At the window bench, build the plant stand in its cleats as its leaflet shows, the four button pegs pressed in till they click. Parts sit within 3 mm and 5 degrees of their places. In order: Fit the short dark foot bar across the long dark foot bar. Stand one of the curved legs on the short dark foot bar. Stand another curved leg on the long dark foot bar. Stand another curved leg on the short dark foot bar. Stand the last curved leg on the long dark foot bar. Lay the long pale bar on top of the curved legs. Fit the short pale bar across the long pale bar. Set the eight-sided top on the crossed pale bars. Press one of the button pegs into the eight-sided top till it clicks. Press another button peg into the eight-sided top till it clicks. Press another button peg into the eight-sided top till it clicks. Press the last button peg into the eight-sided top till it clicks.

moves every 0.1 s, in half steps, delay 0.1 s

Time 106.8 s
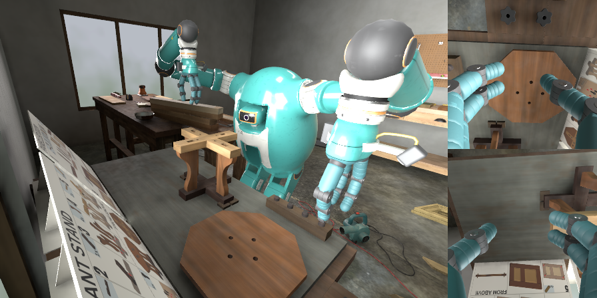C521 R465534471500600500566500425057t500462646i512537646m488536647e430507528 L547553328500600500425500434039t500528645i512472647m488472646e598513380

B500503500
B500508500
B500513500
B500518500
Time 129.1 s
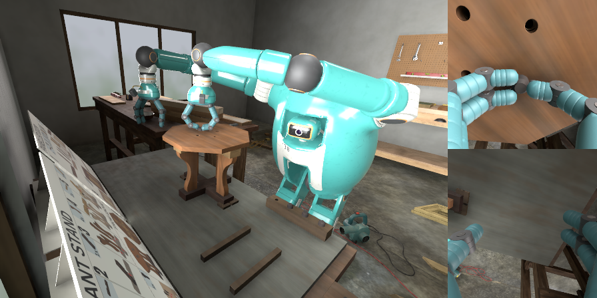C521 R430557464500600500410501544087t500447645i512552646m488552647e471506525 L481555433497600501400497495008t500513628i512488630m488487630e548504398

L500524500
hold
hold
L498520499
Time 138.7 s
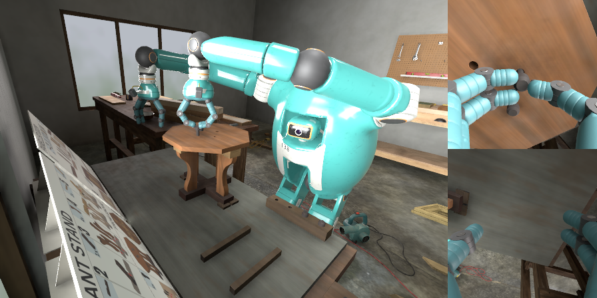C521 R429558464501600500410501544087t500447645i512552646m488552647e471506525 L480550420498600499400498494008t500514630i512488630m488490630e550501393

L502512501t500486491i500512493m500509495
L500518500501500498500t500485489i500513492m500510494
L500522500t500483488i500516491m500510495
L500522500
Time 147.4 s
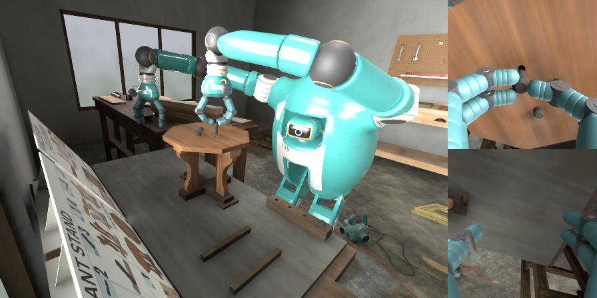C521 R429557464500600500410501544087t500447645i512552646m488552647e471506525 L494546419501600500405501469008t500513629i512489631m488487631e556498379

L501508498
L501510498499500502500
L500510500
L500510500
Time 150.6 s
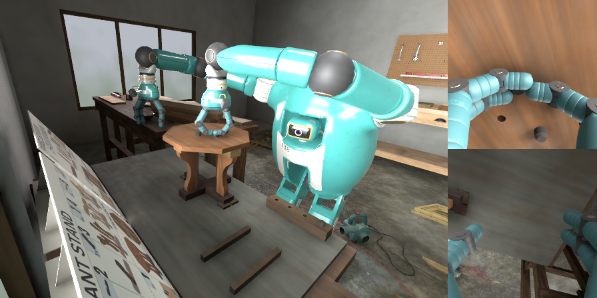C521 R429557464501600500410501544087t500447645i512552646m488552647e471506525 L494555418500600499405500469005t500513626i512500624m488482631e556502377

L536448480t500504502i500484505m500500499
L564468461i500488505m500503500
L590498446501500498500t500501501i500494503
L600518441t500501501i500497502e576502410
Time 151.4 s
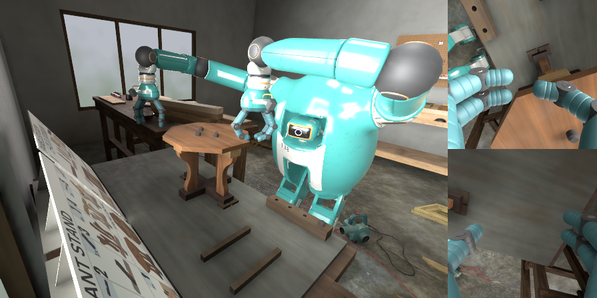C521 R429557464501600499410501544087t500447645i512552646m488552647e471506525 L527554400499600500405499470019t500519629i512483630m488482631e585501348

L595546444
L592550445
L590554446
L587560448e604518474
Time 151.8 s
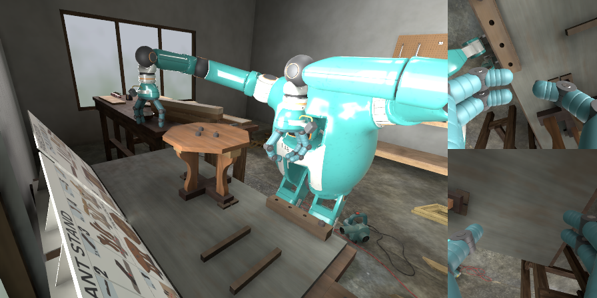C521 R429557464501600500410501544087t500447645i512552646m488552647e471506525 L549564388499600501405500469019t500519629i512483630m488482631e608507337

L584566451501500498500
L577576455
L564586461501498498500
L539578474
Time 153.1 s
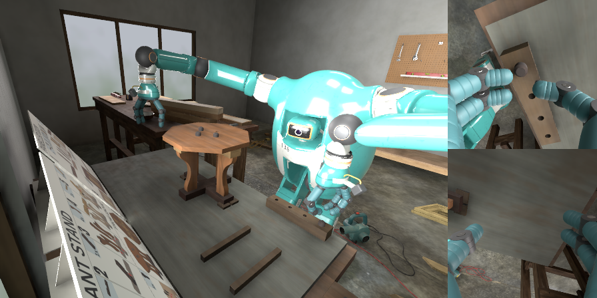C521 R429557464501600500410501544087t500447645i512552646m488552647e471506525 L571593375501600500405501470019t500519629i512483630m488482631e631519334

L500530500
L500524500
L500518500
hold
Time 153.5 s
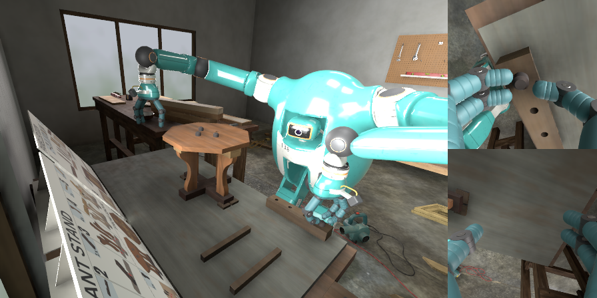C521 R429557464501600500410501544087t500447645i512552646m488552647e471506525 L571600375501600500405501470019t500519629i512483630m488482631e630522334

hold
hold
Lt500495500i500505500m500505500
hold
Lt500495500i500505500m500505500
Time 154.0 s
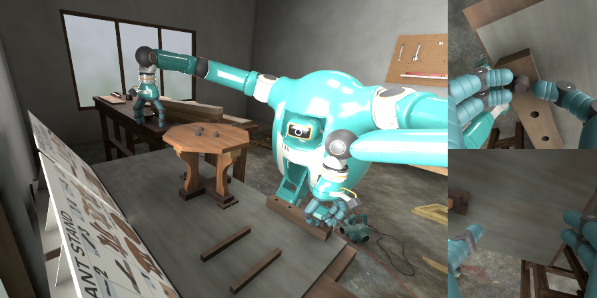C521 R429557464501600500410501544087t500447645i512552646m488552647e471506525 L571600375501600500405501470015t500517629i512484631m488484631e630522334

Lt500497500i500503500m500504500
Lt500499499i500502499m500502499
Lt500496497i500504498m500505497
Lt500492494i500507496m500508495
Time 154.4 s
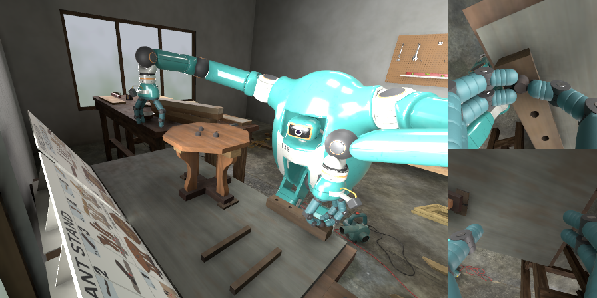C521 R429557464501600500410501544087t500447645i512552646m488552647e471506525 L571600375501600500405501470009t500514629i512488630m488487631e630522334

hold
Lt500491496i500507497m500510495
L500498500t500492496
L500492500i500505497
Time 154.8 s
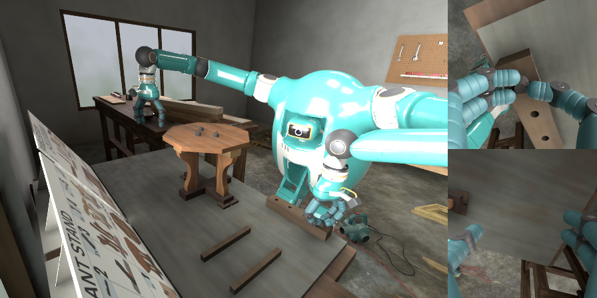C521 R429557464501600500410501544087t500447645i512552646m488552647e471506525 L571600375501600500405501470008t500513628i512490630m488486631e630522334

L500486500t500493496i500503498
L499468497t500495498i500499501m500509495e504474501
L498444499t500496498i500497502
L495418503t500497498m500508495
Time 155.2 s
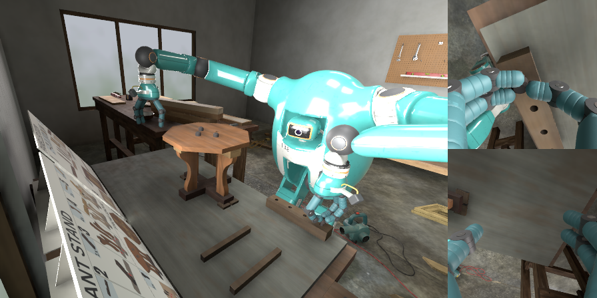C521 R429558464501600500410501544087t500447645i512552646m488552647e471506525 L571594375501600500405501470005t500512628i512493628m488485632e631517334

L489396507t500498499i500496503
L481386515t500499499i500495503m500507495
L470386524e466444508
L456392534t500499499
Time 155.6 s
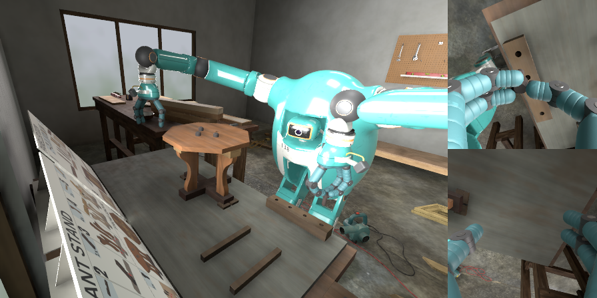C521 R429557464501600500410501544087t500447645i512552646m488552647e471506525 L568572377500600500405500469007t500513629i512491630m488486631e628506336

L445400544t500497499i500499500
L436412551t500496498i500504498m500506497
L428424557t500495497i500504497m500507497
L422434564501498503500i500503498m500506497
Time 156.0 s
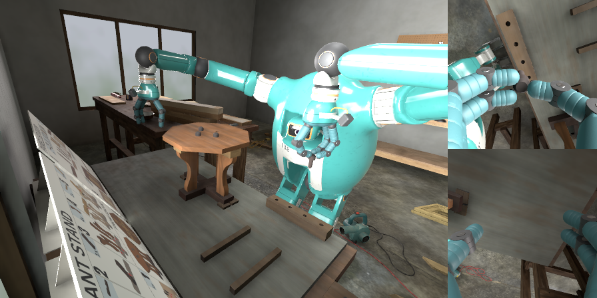C521 R429558464501600500410501544087t500447645i512552646m488552647e471506525 L555550386501600500405501469008t500514629i512490630m488487630e608497340

L417446566t500496498i500502499m500505498
L412456569e399468557
L409464572e400472565
L406472573t500495497m500506497e407480570
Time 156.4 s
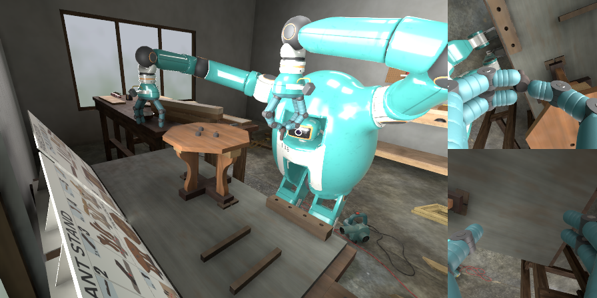C521 R429557464500600500410501544087t500447645i512552646m488552647e471506525 L536539401500600500405500469008t500514630i512490630m488488630e585490352

L406482573e412488575
L407488576e417488585
L405500577
L405512575
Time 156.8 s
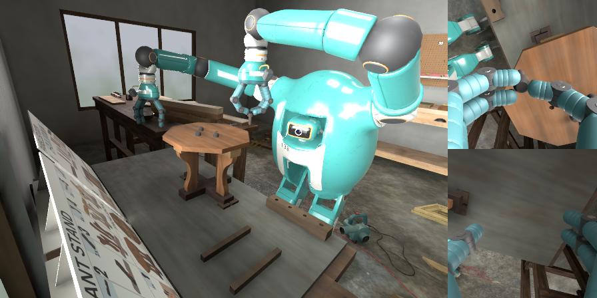C521 R429558464500600500410501544087t500447645i512552646m488552647e471506525 L514535418501600500405501468008t500514629i512490630m488488630e566488371

L409528572
L425540559
L454548534
L479540512
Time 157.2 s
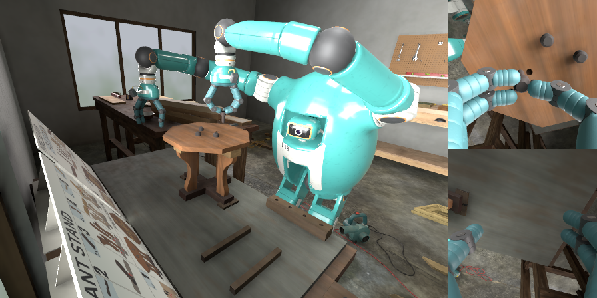C521 R429558464501600500410501544087t500447645i512552646m488552647e471506525 L497542432501600500405501469008t500514629i512490630m488488630e554493387

L493518502
hold
L500500500
hold
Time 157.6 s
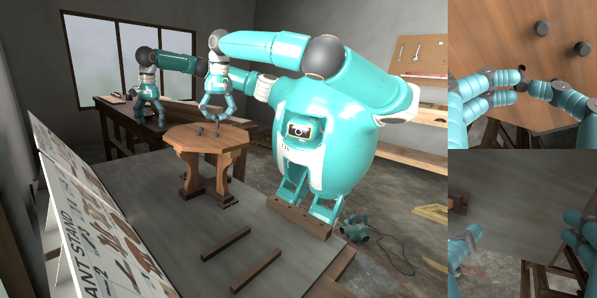C521 R429557464500600500410501544087t500447645i512552646m488552647e471506525 L495546433500600500405500469008t500514629i512490630m488488630e554494387

hold
L501504498497500503500
L501510498494500505500
L500512500
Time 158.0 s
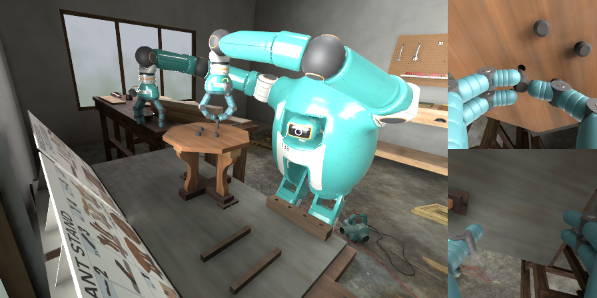C521 R429558464501600500410501544087t500447645i512552646m488552647e471506525 L495546433498600499405498469008t500514629i512490630m488488630e554494387

L498510499
L500510500
L500510500
hold
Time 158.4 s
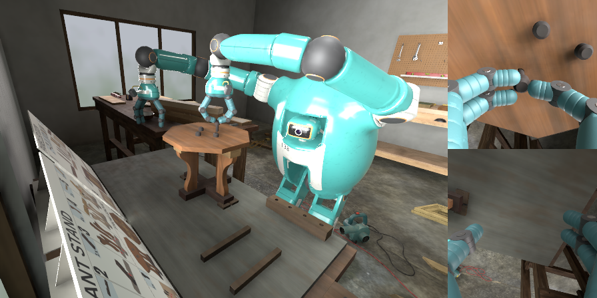C521 R429558464501600500410501544087t500447645i512552646m488552647e471506525 L495549433498600498405497469008t500514629i512490630m488488630e554495387

Lt500494496m500505498
hold
hold
L500508500t500490493i500506497m500509496
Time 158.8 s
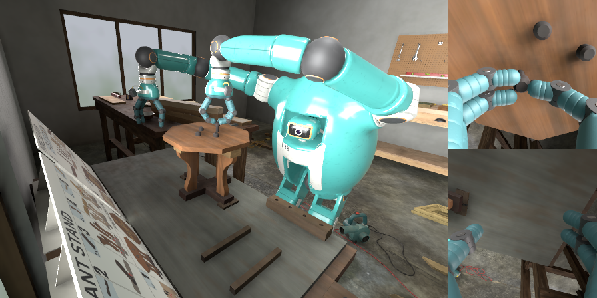C521 R429558464501600500410501544087t500447645i512552646m488552647e471506525 L495549433498600498405497469008t500514629i512490630m488487630e554495387

L500516500503500499500t500484488i500512493m500514492
L500518500t500481485i500514491m500517490
L500520500501500498500
L500520500t500482487i500509495m500519489
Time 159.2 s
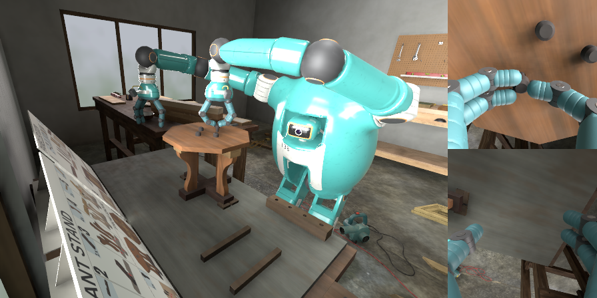C521 R429558464501600500410501544087t500447645i512552646m488552647e471506525 L495552433498600499405498469005t500512628i512495627m488485631e553497386

L501524498t500483488i500502501m500522486
L503530497t500485490i500500504
L503534497t500484490m500523486
L503528499i500505499m500521489
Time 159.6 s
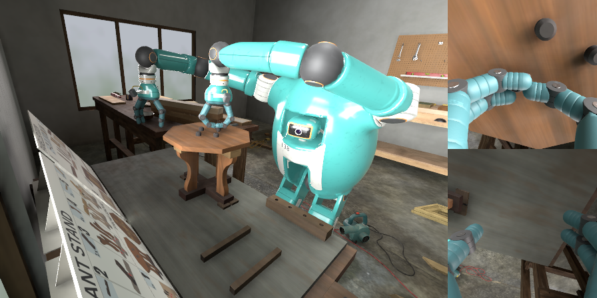C521 R429558464501600500410501544087t500447645i512552646m488552647e471506525 L495555433498600500405498469000t500509626i512500624m488486631e553499386

hold
hold
hold
L505524497
L505526497
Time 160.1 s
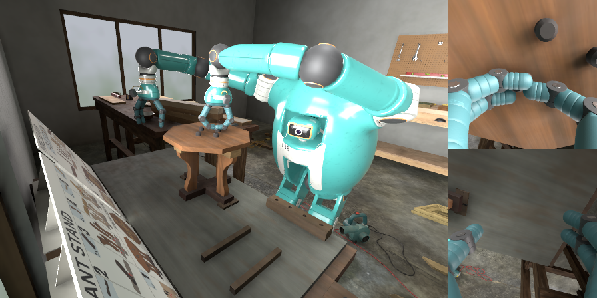C521 R429558464501600500410501544087t500447645i512552646m488552647e471506525 L495555433498600500405498469000t500509627i512501624m488487631e553499386

hold
hold
R483500516 L504520499t500487491i500502500m500517490
R466500536 L504512499t500499499i500489505m500504496
R455500551 L504508499t500515502i500478506m500489499
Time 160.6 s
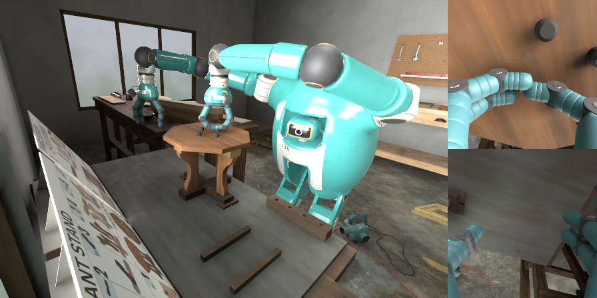C521 R426558468501600500410501544087t500447645i512552646m488552647e471506526 L495555433499600500405498469000t500510627i512500624m488487631e553499386

R453498557 L504504499t500522503i500471507m500484500
R459498552 L504498499t500521503i500468508m500481500
R469500539501500503500 L507494498i500469508m500484500
R483500520 L515470492i500469507m500489500
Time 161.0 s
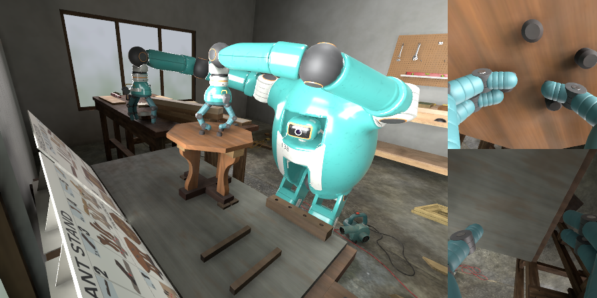C521 R417558479500600500410500544087t500447645i512552646m488552647e472507528 L495554432499600499405499469040t500530629i512477628m488469630e553498386

L525446480i500478504m500496500
L550456455i500499500m500503500
L572486430i500508499m500505500
L584508419501500498500i500511499
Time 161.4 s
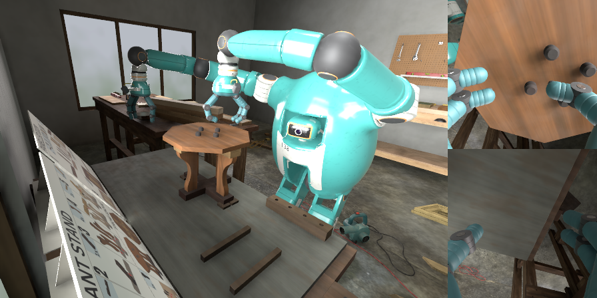C521 R416557480500600500410500544087t500447645i512552646m488552647e472507528 L506546423498600499405498469050t500532629i512463631m488467630e561493374

L583516421
L583522423
L583526423501498498500
L583528423
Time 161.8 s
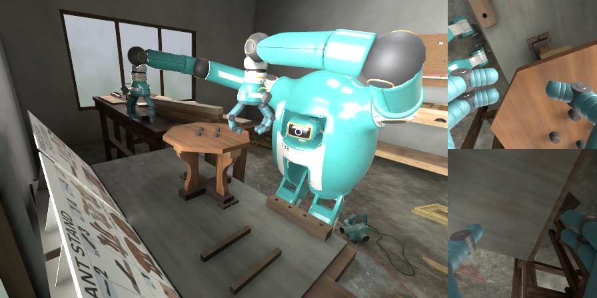C521 R416557480500600500410500544087t500447645i512552646m488552647e472507528 L524550406498600499405498468046t500532629i512469631m488469630e578496354

L581528422
L581528422501500498500e597512444
L580526424
L566520437501500496500
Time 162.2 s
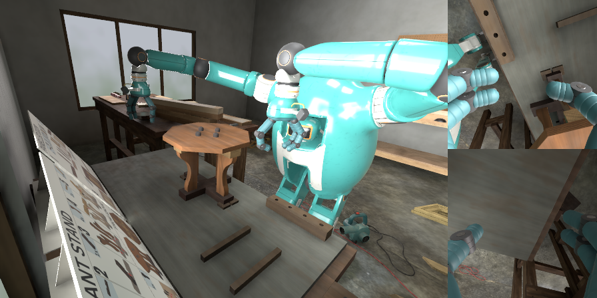C521 R416558479500600500410500544087t500447645i512552646m488552647e472507528 L543556389499600500405499468046t500532629i512469631m488469630e600499341

L548512454
L527508475
hold
hold
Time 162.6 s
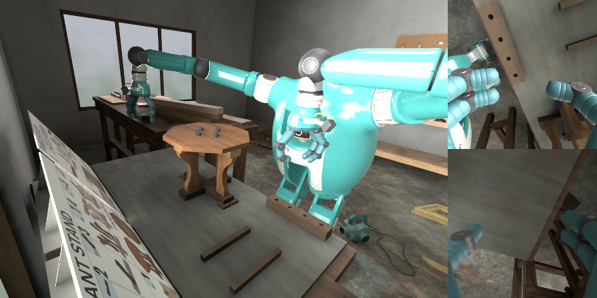C521 R416557479500600500410500544087t500447645i512552646m488552647e472507528 L550558383500600500405500468046t500532629i512469631m488469630e609501338

hold
hold
hold
hold
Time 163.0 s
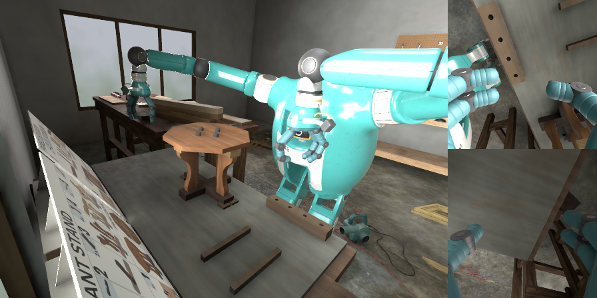C521 R416558479500600500410500544087t500447645i512552646m488552647e472507528 L550558383500600500405500468046t500532629i512469631m488469630e609501338

hold
hold
hold
hold
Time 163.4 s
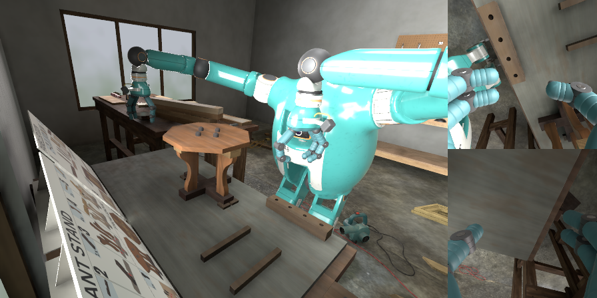C521 R416558479500600500410500544087t500447645i512552646m488552647e472507528 L550558383500600500405500468046t500532629i512469631m488469630e609501338

hold
hold
hold
hold
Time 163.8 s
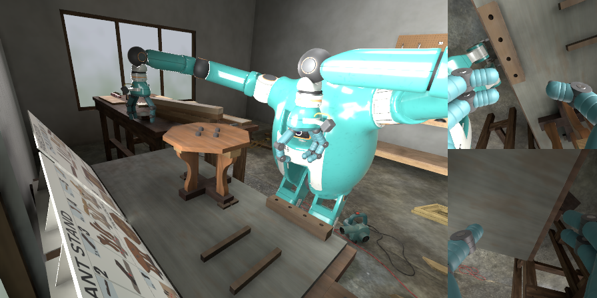C521 R416558479500600500410500544087t500447645i512552646m488552647e472507528 L550558383500600500405500468046t500532629i512469631m488469630e609501338

done
